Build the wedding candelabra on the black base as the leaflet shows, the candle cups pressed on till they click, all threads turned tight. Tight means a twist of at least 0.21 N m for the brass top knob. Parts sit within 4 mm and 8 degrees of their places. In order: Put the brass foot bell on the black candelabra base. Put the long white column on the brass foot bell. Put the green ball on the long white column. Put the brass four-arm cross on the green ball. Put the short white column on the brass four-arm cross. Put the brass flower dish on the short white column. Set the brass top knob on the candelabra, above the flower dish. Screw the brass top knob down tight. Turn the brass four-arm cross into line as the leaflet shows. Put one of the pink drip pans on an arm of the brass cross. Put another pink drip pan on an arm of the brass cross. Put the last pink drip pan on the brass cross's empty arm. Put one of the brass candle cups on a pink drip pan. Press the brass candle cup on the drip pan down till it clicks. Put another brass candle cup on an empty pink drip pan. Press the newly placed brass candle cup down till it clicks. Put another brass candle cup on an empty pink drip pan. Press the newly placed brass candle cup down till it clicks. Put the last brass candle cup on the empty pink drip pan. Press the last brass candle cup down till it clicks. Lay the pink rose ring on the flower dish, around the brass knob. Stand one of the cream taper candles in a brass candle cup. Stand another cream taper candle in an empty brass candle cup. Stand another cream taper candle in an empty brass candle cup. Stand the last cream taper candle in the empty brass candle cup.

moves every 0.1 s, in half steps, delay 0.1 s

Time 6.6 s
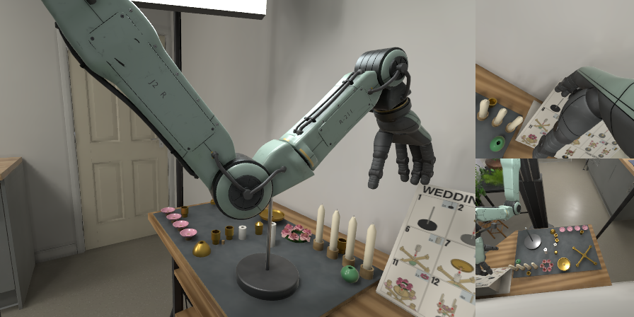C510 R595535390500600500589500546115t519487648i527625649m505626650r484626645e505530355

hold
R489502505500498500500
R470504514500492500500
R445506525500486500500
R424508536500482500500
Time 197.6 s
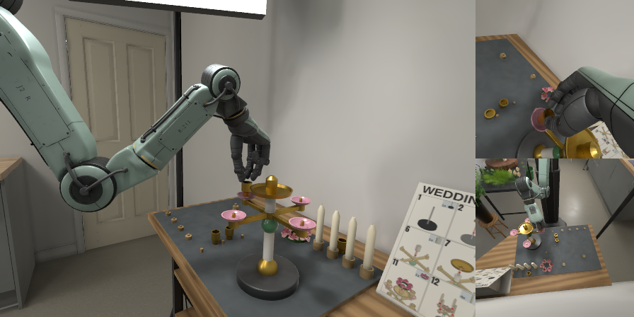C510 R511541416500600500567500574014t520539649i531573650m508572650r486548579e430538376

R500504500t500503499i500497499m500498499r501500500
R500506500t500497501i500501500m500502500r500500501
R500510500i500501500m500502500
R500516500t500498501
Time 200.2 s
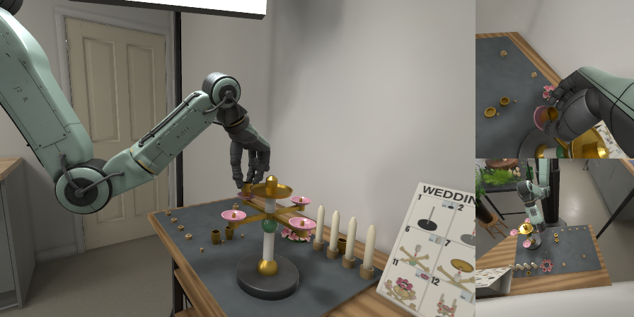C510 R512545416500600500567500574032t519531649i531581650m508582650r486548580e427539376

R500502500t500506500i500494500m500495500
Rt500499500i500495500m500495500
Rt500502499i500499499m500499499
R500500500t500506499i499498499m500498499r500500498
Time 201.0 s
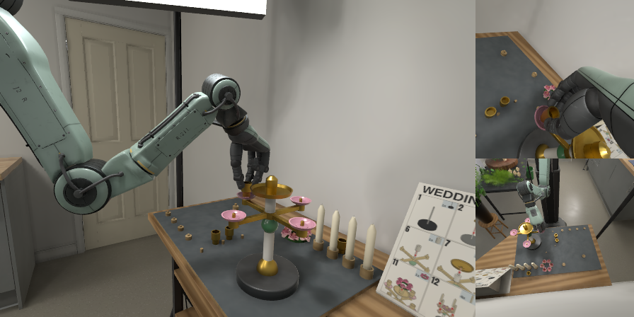C510 R511545416500600499567501574022t520536648i531576650m508578650r486548577e427539376

Rr500500497
Rr500501497
Rt500507499i500496499m500496499r500500498
Rt500502499i500499499m500499499r500500501
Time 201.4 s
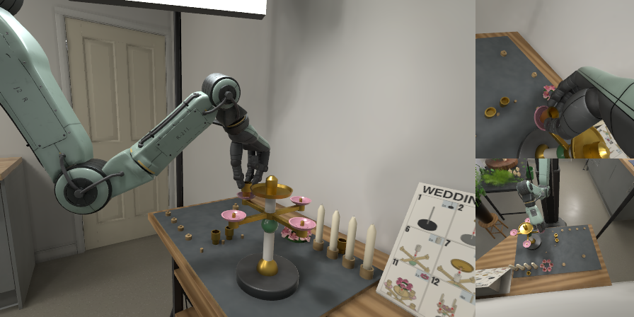C510 R511545416500600500567500574022t520535648i530576650m508577650r486549573e427539376

R500496498t500500499i500501500m500501500
Rt500500499
Rt500499500i500501500m500501500
R500504500i500501500m500501500
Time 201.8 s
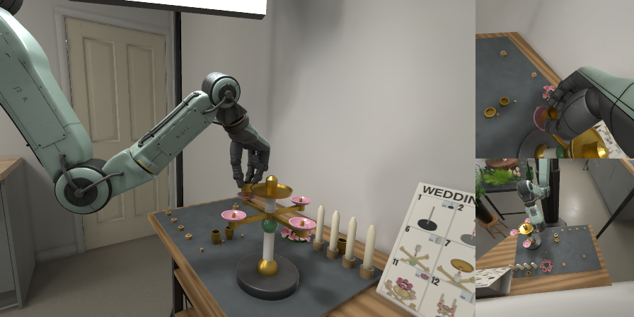C510 R511545416500600500567500574025t520534648i531577650m509579650r486549573e427539376

Rt500497501i500503500m500503500
Rt500496500i499504500m500504500
Rt500497500i500505500r500500502
Ri500503500r500500504
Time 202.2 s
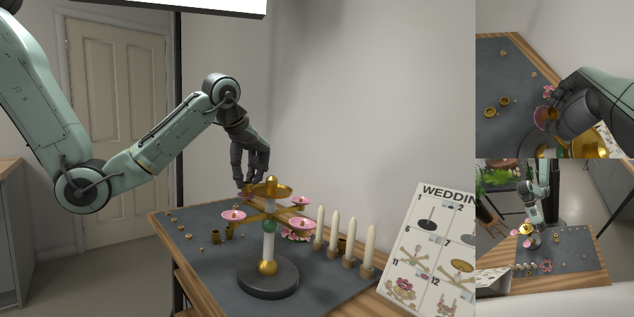C510 R512545416500600500567500574030t520531649i531580650m509582650r486549574e427539376

Rr500500504
R500498500r500500504
R503482496
R504464498500502500500t500498500i500501500m500501500
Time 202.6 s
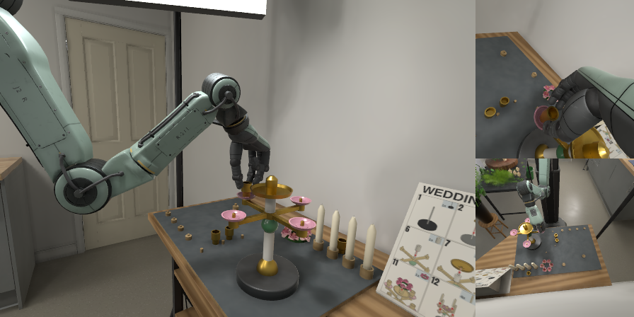C510 R512545416500600500567500574034t520530648i531583650m509583650r486548578e427539376

R497462521500512500500t500496500i500504500m500504500
R487474544500524500500
R481506553500530500500
R478536549500532500500
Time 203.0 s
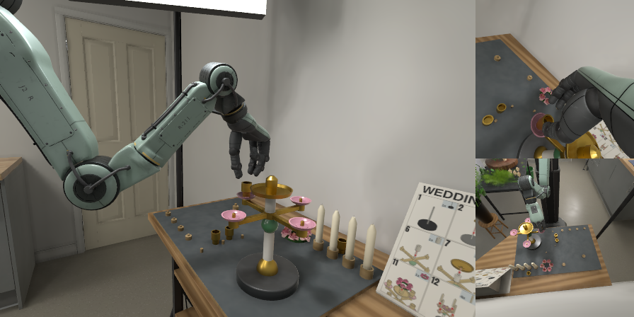C510 R511538420500600500574500567040t520527649i531586650m509586650r486549579e430537379

R481554543500532498500
R485562538500532498500
R485566538500534500500
R485568538500534500500
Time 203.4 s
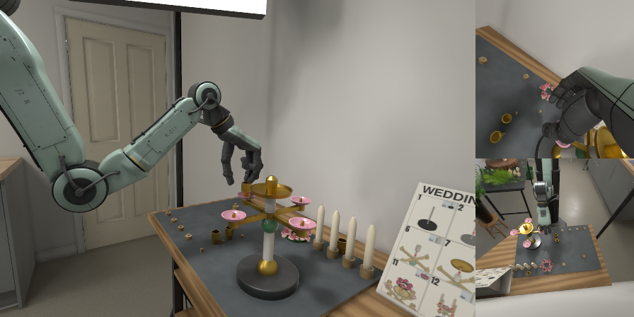C510 R507549430500600499588500547042t520526649i531587650m509587650r486549579e419541382

R485566538500532500500
R485566538500532500500
R485566538500532498500
R485566538500532498500
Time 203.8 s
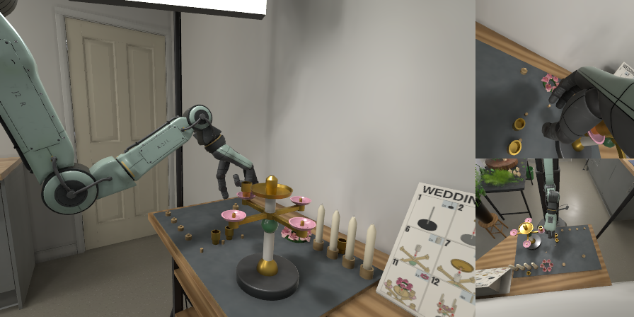C510 R504563439499600499597501522042t520526649i531587650m509587650r486549579e412543383

R484570534502532500500
R485572528502528500500
R492562515500518500500
R496546502500508500500
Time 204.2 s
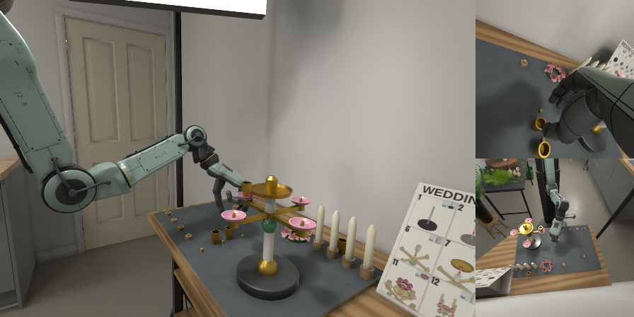C510 R500579446500600500600500499042t520526649i531587650m509587650r486549579e409543386

R498524496
hold
hold
hold
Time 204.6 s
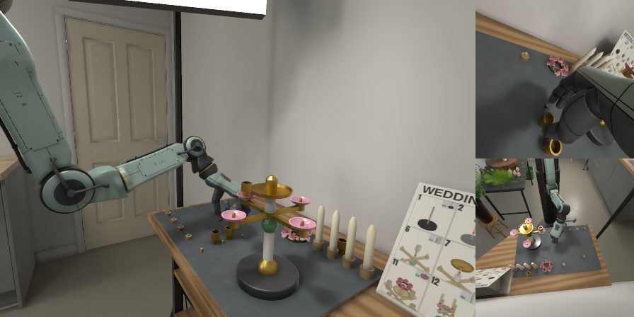C510 R500585446500600500600500495042t520526649i531587650m509587650r486549579e408543385

R502516498
R501530494
R501536490
R501532490t500502500i500497500m500497500
